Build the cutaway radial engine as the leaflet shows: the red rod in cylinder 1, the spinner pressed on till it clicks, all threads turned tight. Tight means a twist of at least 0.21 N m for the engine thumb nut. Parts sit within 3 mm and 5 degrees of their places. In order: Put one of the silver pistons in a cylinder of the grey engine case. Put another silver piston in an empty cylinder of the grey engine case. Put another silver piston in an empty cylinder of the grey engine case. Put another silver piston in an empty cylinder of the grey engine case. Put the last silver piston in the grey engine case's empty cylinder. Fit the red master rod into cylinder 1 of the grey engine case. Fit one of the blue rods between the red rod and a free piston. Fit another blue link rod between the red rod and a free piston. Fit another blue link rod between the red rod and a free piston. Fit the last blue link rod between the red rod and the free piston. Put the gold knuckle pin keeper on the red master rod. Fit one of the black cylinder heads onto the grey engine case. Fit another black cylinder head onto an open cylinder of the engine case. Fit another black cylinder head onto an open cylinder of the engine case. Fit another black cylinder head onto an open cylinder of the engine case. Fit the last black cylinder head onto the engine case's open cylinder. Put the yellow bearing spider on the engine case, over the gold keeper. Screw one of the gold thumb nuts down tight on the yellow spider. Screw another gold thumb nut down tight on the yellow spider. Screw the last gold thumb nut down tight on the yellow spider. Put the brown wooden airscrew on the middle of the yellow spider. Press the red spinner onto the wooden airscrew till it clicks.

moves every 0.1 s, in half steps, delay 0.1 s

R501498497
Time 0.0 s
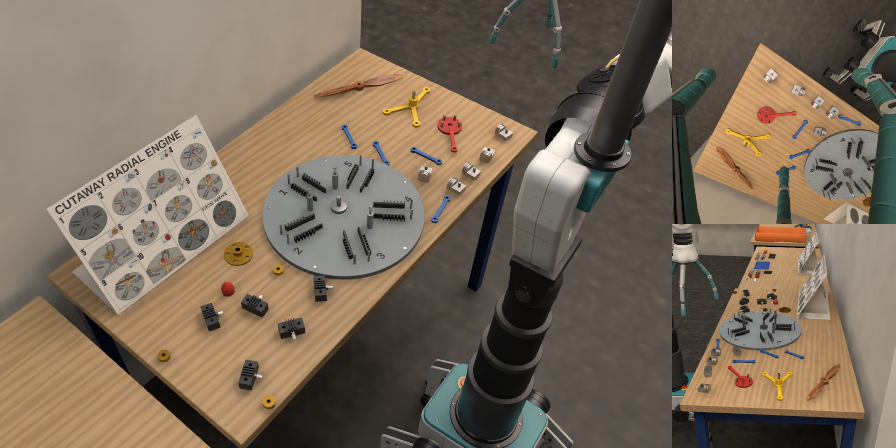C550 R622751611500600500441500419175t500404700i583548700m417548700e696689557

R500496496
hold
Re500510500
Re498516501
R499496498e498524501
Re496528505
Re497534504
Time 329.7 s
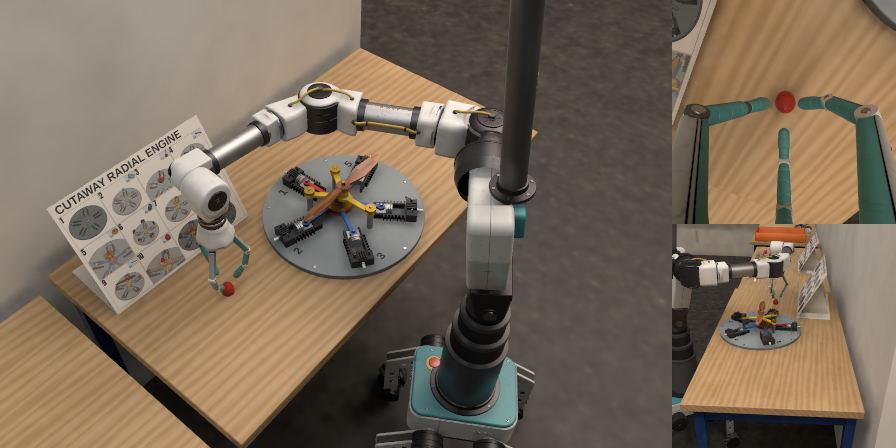C550 R433826482500600500577500437041t500473700i523513699m476513699e491755551

R506546498
R504548498
R502540498
R502528500
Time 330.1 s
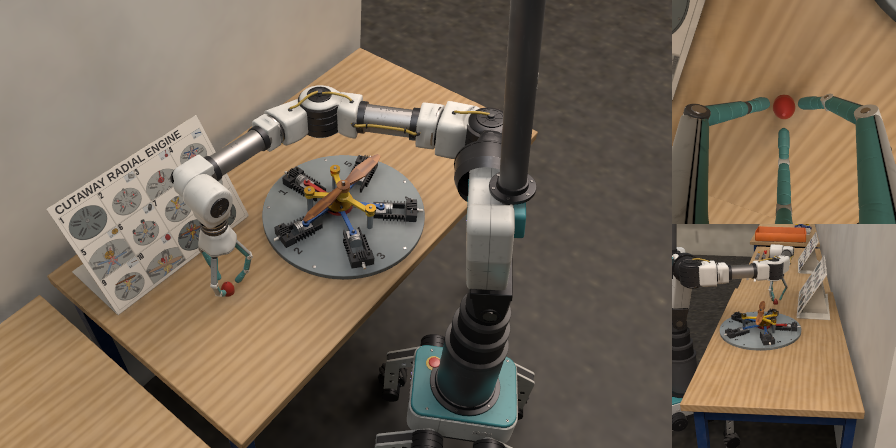C550 R434832482500600500577500437041t500473700i523513699m476513699e491758551

hold
R502504498
hold
Rt500504500i498499501m501499501
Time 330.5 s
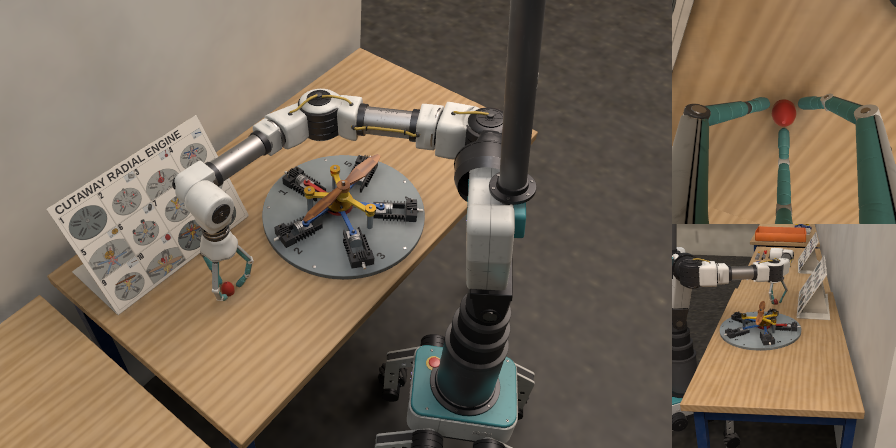C550 R434836483500600500577500437041t500473700i523513699m476513699e491760551

Rt500506500i496498501m503498501
Rt500506499i496498500m504498500
Rt500506500i495497500m505497500
Rt500506500i495497500m505497500
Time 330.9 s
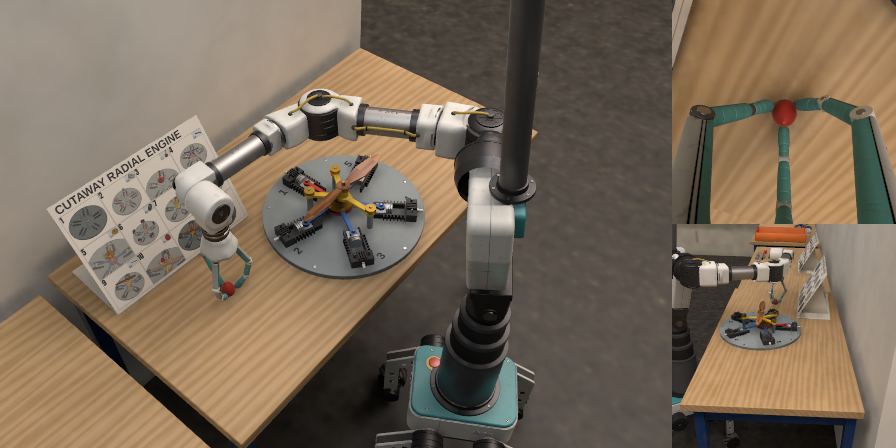C550 R434836482500600500577500437030t500480699i519511700m480511700e491760551

Rt500501500i495497500m505498500
Rt500504498i494497498m505497498
Rt500509496i488493495m512493495
Rt500515495i482490493m518490493
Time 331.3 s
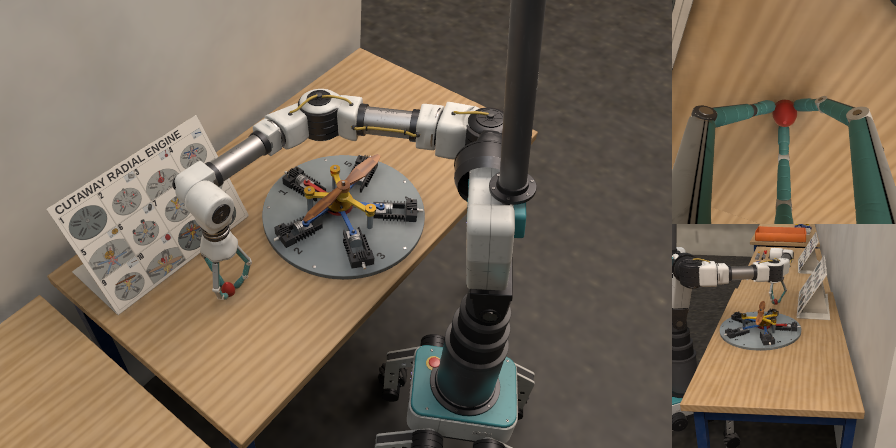C550 R434836482500600500577500437027t500482699i518510700m481510700e491760551

Ri482490493
Rt500513496
Rt500512496
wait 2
R502486498
R502470498
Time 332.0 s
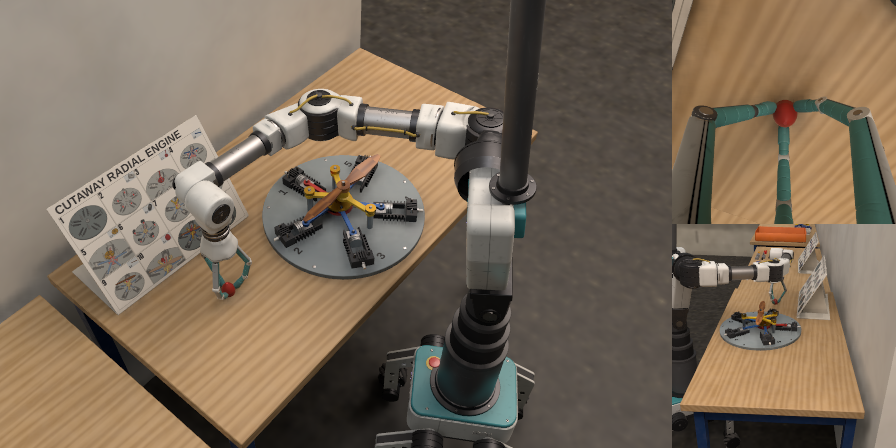C550 R434836482500600500577500437025t500483698i517510699m482510699e491760551

R504440502
R510412506
R520388517
R535378527
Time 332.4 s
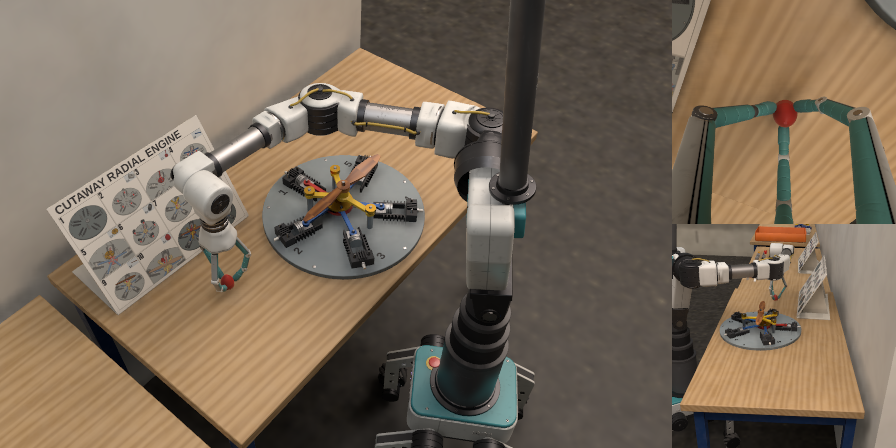C550 R434827483500600500577500437025t500483698i517510699m482510699e491756552

R553380543
R570392558
R586410574
R598426585
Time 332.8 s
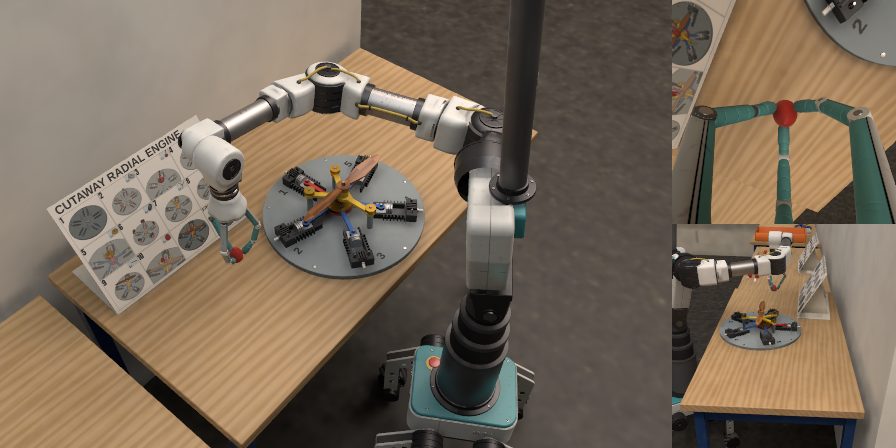C550 R444807492499600500577500437025t500483698i517510699m482510699e496746564

R609446595i483489493m518491493
R617460601
R621476603
R621486605e593502615
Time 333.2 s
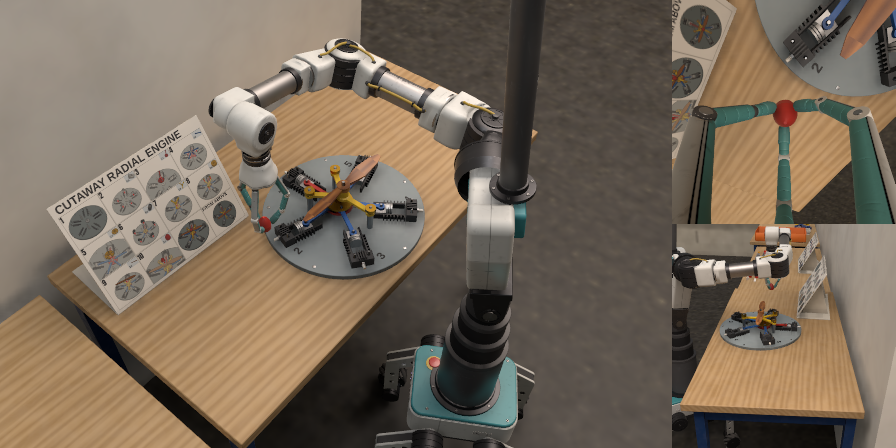C550 R459800506499600500577501437025t500483698i517510699m482510699e504744578

R621494605e601502609
R621498605e611508607
R621500605
R621502605
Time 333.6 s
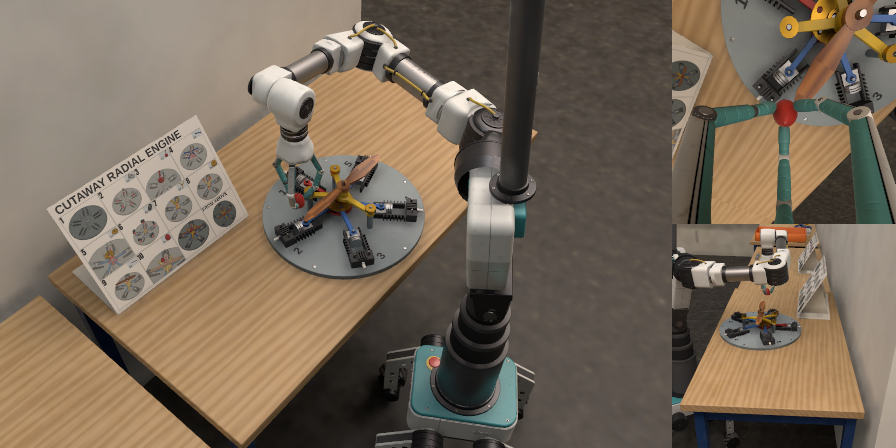C550 R478799523499600500577501437025t500483698i517510699m482510699e520744596

R619506603
R613510595
R592518577502500498500
R568520556
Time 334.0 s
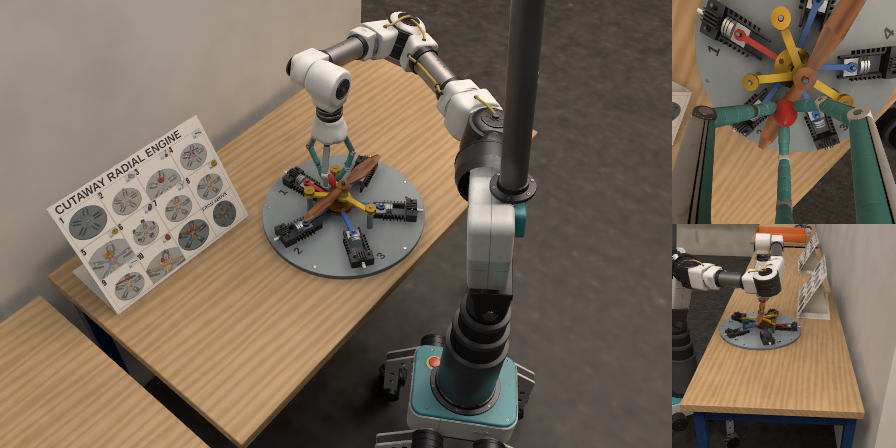C550 R497800540499600499577500437025t500483698i517510699m482510699e541747611

R539516531
Rt500511497i481491493m517490494
hold
hold
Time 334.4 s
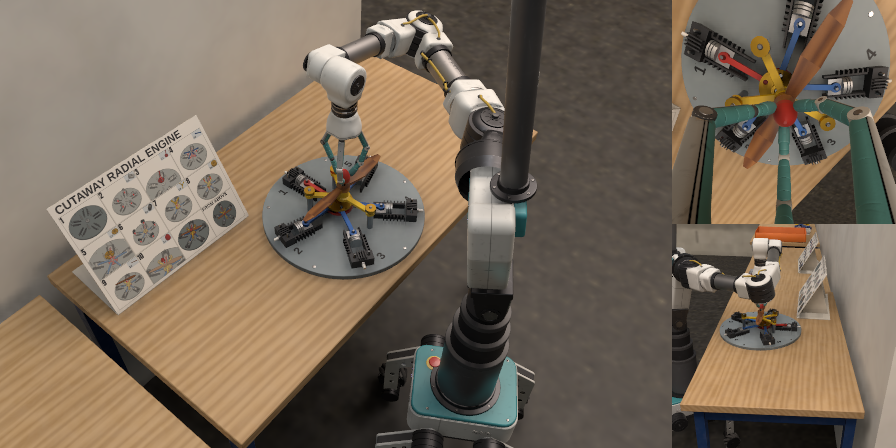C550 R504803545500600500577500437025t500483699i517510699m482510699e553749616

hold
R502504498
R500510498
R500516498
R500516496
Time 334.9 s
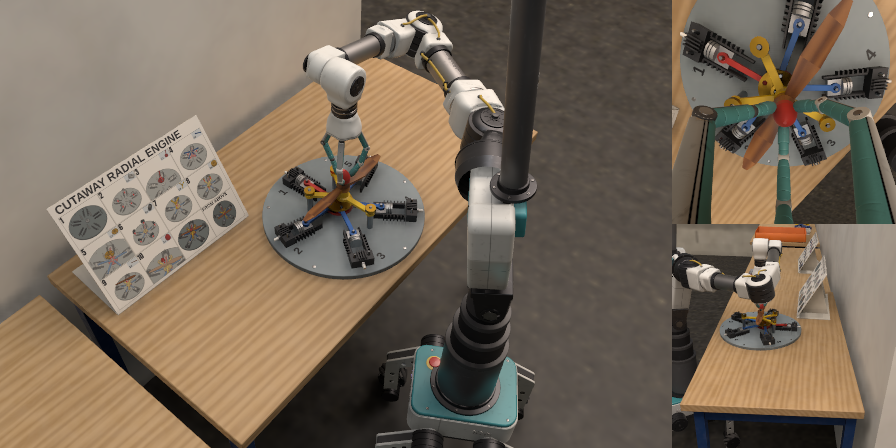C550 R504804545500600500577500437025t500483699i517510699m482510699e553750616

R500512496
hold
Ri483490493m518491494
hold
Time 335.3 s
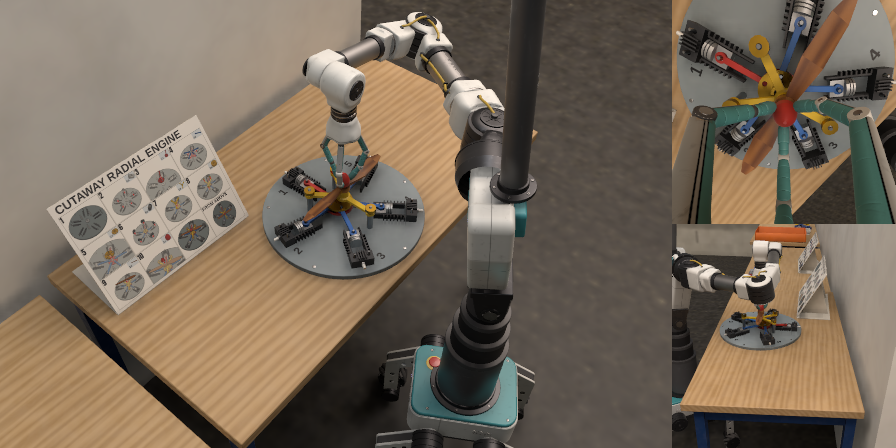C550 R503806545500600500577500437025t500483699i517510699m482510699e553751616

hold
R502504498t500521492i471483486m530485487
R502508498t500534485i456475475m544476476
R502516498t500536484i453473472m547474473
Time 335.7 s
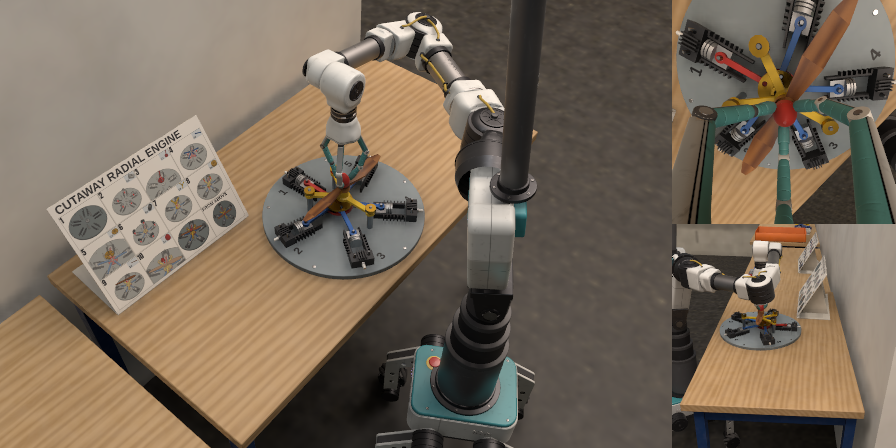C550 R503807545500600500577500437024t500484698i516509699m483510699e553751616

R502518498t500533486i455474474m545474475
R504522498t500532487i456475475
R502530498m544475476
R502534498t500529488i462478481m538478481
